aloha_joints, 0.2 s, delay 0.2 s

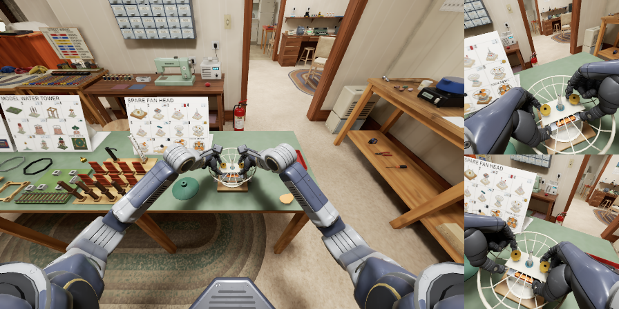R joints 29 40 -56 101 30 -77 49, 525 -38 112, 0 43 -90, 100 1 0, 22, tips 15 25 124, 16 80 126, 6 43 73, -10 40 64, -22 39 59. L joints 37 48 -68 102 35 -73 56, 526 47 112, 1 -42 -91, -100 -2 0, 22, tips 15 -24 124, 13 -78 126, 7 -44 71, -10 -41 64, -22 -40 58. Torso joints 564. Base. Head 0 45. Camera 109 -5 609, 71 0 -71, 0 -100 0
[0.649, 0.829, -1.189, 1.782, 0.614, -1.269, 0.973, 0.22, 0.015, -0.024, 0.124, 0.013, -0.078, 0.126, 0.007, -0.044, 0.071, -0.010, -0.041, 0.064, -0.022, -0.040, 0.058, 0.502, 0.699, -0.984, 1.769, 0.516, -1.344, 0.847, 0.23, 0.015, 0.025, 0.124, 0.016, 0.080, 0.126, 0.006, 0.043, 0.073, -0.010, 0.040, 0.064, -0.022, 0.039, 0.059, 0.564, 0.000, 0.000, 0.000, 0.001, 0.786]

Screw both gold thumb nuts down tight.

[0.543, 0.891, -1.151, 1.640, 0.650, -1.214, 0.966, 0.15, 0.015, -0.025, 0.124, 0.016, -0.062, 0.124, 0.007, -0.044, 0.074, -0.010, -0.040, 0.065, -0.022, -0.039, 0.059, 0.490, 0.764, -0.946, 1.649, 0.581, -1.300, 0.787, 0.14, 0.015, 0.025, 0.124, 0.015, 0.061, 0.123, 0.006, 0.044, 0.073, -0.010, 0.040, 0.066, -0.021, 0.039, 0.058, 0.564, 0.000, 0.000, -0.002, -0.001, 0.786]
